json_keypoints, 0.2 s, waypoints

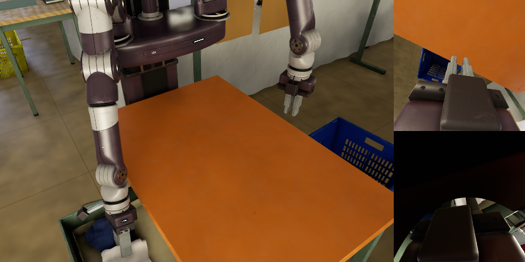R 475 -399 702, 37 -17 -91, 93 6 37, 30. L 465 213 922, 0 0 -100, -94 -35 0, 16. Base. Camera 992 -461 1481, -67 41 -62, 54 84 -3
{"right": {"points": [430.4, -377.7, 811.1, 451.8, -400.3, 692.5, 498.3, -397.1, 710.9]}, "left": {"points": [465.1, 213.4, 1041.5, 447.9, 207.0, 921.6, 481.4, 219.4, 921.4]}, "base": [0.0, 0.0, 0.000]}

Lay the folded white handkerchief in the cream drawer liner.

{"right": {"points": [429.7, -377.2, 820.2, 450.3, -399.4, 701.5, 496.9, -396.2, 719.5]}, "left": {"points": [465.2, 213.5, 1041.4, 448.0, 207.0, 921.5, 481.5, 219.3, 921.4]}, "base": [-0.1, 0.0, 0.000]}
